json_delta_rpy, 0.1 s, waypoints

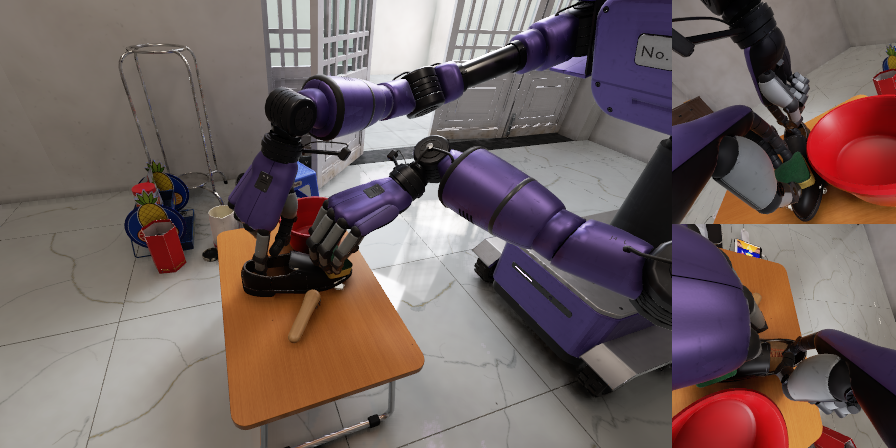R 1075 -241 363, -16 -39 -91, 72 58 -37, 0, tips 57 137 165, 50 192 212, 9 70 112, -17 66 103, -39 66 95. L 959 -140 360, 30 -4 -95, -94 -16 -29, 44, tips 26 -45 218, 37 -116 220, 6 -115 219, -22 -110 213, -48 -113 191. Camera 1161 460 902, -27 -77 -58, -95 31 3

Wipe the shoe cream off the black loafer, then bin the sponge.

{"right": {"position": {"x": -1.6, "y": -0.7, "z": -5.4}, "rotation": {"roll": -1.6, "pitch": 1.4, "yaw": -0.1}, "thumb": {"thumb_x": -0.1, "thumb_y": -0.1, "thumb_z": 0.0}, "index": {"index_x": 0.6, "index_y": -0.1, "index_z": 0.7}, "middle": {"middle_x": 0.0, "middle_y": 0.1, "middle_z": -0.6}, "ring": {"ring_x": -0.4, "ring_y": 0.1, "ring_z": 0.3}, "little": {"little_x": 0.4, "little_y": 0.0, "little_z": 0.3}}, "left": {"position": {"x": -3.4, "y": -10.4, "z": -1.1}, "rotation": {"roll": 10.5, "pitch": -0.9, "yaw": 0.8}, "grip": 0.17, "thumb": {"thumb_x": 0.4, "thumb_y": -5.9, "thumb_z": -0.7}, "index": {"index_x": 0.0, "index_y": 2.2, "index_z": -0.4}, "middle": {"middle_x": 0.2, "middle_y": 2.0, "middle_z": -0.5}, "ring": {"ring_x": 0.1, "ring_y": 1.0, "ring_z": -0.3}, "little": {"little_x": -0.1, "little_y": -0.9, "little_z": 0.0}}}
